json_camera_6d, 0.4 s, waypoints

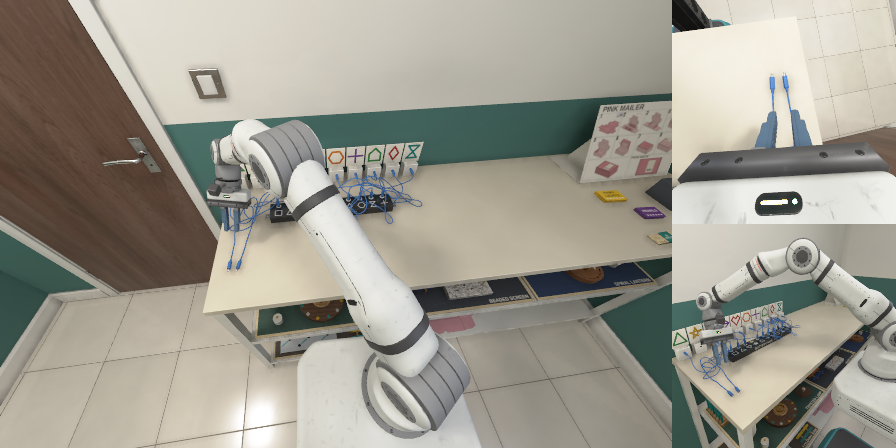R -321 10 755, -11 91 40, -99 -8 -10, 19. Base. Camera 687, 0 -65 -76
{"arm": {"position": [-0.321, 0.010, 0.755], "rotation": [0.059, 0.410, -0.910, -0.992, -0.079, -0.100], "gripper": 0.019}, "base": [0.000, 0.000, 0.000]}

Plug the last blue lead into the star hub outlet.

{"arm": {"position": [-0.312, 0.085, 0.766], "rotation": [0.012, 0.171, -0.985, -1.000, 0.012, -0.010], "gripper": 0.019}, "base": [0.000, 0.000, 0.000]}
